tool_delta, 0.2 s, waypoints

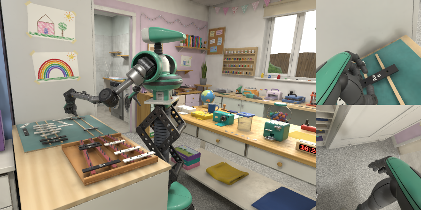R -205 379 1771, 27 96 6, -93 24 29, 96, tips 15 -12 123, 21 106 124, 4 106 125, -13 107 122, -28 104 102. L -609 403 1447, 16 98 14, 62 1 -78, 16, tips 17 -25 107, 17 -69 108, 7 -43 74, -10 -40 66, -21 -39 60. Base. Camera 442, 1 20 98, 100 -3 0

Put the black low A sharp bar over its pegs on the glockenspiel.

R500500500t500500500 L505495511t500500500i500500500m500500500r500500499l500500500 B500500500
